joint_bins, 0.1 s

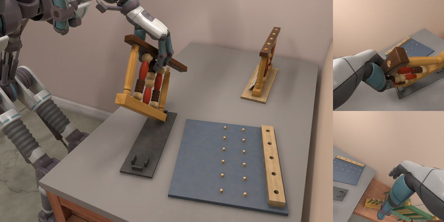R joints 130 64 -50 105 -98 107 -145, 643 -392 512, 0 0 -100, 100 0 0, 119, tips 21 -14 152, 30 130 154, 6 130 155. L joints 138 38 -93 133 70 -97 105, 585 44 232, -1 0 -100, -97 -22 1, 17, tips 22 -37 155, 34 -73 154, 9 -78 156. Torso joints 377. Base. Camera 1012 -674 627, -38 73 -57, 89 46 0

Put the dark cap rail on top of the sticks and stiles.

128 128 128 128 128 128 128 255 128 128 128 128 128 128 128 128 128 128 126 128 127 129 128 128 4 128 128 128 128 128 128 128 128 128 127 128 128 128
